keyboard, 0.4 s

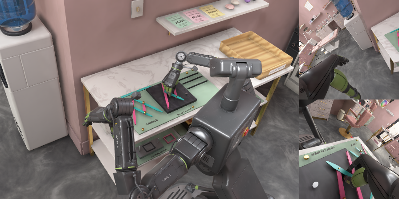R 210 1241 1360, 1 100 0, -53 1 -85, 2, tips 15 34 124, 16 58 126, 7 45 63, -10 43 56, -22 42 51. L -113 933 804, 0 100 0, 78 0 -62, 96, tips 15 12 123, 21 -106 124, 4 -106 125, -13 -107 122, -28 -104 102. Base. Camera 1289, 5 69 72, 100 -7 0

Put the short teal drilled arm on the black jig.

R> z2 thumb -2 -13 3 index -2 14 4
